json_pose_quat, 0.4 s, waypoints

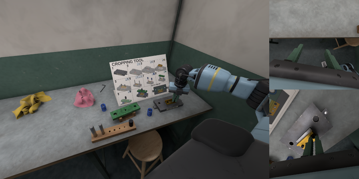R 450 -529 63, 0 0 -100, -70 -72 0, 8. L 461 330 146, 42 -20 -89, -44 -90 0, 68. Base. Head -32 39. Camera 176 -45 546, 66 -41 -63, -53 -85 0
{"right": {"position": [0.450, -0.529, 0.063], "rotation": [0.000, -0.927, 0.376, 0.002], "gripper": 0.008}, "left": {"position": [0.461, 0.330, 0.146], "rotation": [0.053, 0.946, -0.219, 0.233], "gripper": 0.068}, "base": [0.000, 0.000, 0.000], "head": [-0.558, 0.682]}

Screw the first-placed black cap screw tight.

{"right": {"rotation": [0.001, -0.929, 0.369, 0.003], "gripper": 0.018}}
